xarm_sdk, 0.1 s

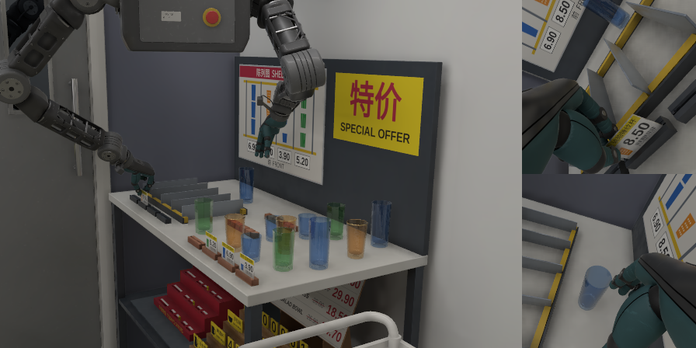R 195 -283 189, -13 20 -97, 99 -2 -14, 96, tips 15 -12 123, 21 106 124, 4 106 125, -13 107 122. L 323 103 50, 42 1 -91, -27 96 -11, 0, tips 14 -38 124, 23 -51 125, 6 -52 125, -10 -42 56. Base. Camera -1637 226 519, 94 -26 -20, -26 -96 1
right.set_servo_cartesian([194.7, -283.4, 188.7, -171.8, -11.6, 87.3])
right.set_gripper_position(850)
right.move_thumb(15.0, -12.0, 123.1)
right.move_index(21.1, 105.7, 124.2)
right.move_middle(4.0, 106.3, 125.3)
right.move_ring(-12.5, 106.7, 121.6)
left.set_servo_cartesian([323.3, 102.5, 50.1, -173.3, 23.8, -161.8])
left.set_gripper_position(0)
left.move_thumb(14.3, -38.4, 124.2)
left.move_index(23.4, -50.9, 125.3)
left.move_middle(6.1, -52.0, 124.7)
left.move_ring(-10.0, -42.4, 55.8)
base.move(0.0, 0.0, 0.0)

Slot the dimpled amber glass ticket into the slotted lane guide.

right.set_servo_cartesian([194.8, -283.4, 188.9, -171.8, -11.6, 87.3])
left.set_servo_cartesian([323.0, 102.6, 49.6, -173.3, 23.8, -161.8])
left.set_gripper_position(21)
left.move_thumb(14.3, -35.3, 124.2)
left.move_index(23.5, -53.9, 125.3)
left.move_middle(6.1, -55.5, 124.8)
